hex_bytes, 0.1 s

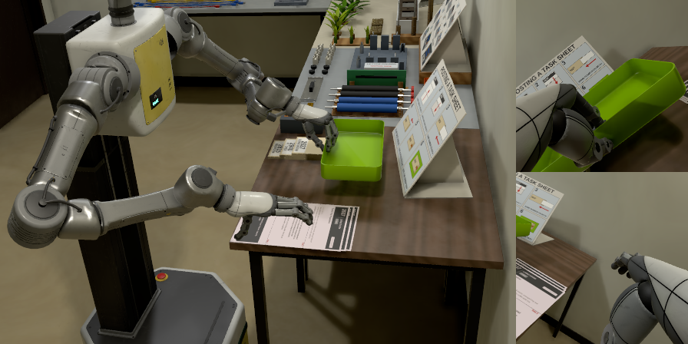R -21 865 1244, 32 93 18, 94 -30 -13, 104, tips 6 -39 115, 25 142 112, 6 143 112, -12 143 108. L 142 898 1707, 28 96 -8, -92 29 25, 0, tips 17 -43 133, 25 -56 135, 6 -56 135, -12 -56 131. Base. Camera 1000, -4 49 87, 100 7 0

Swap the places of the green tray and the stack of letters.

8008008008008008000008008008008008008008008008008008008008987F0805800800800FFF800800800800800800800800800800800800800800800
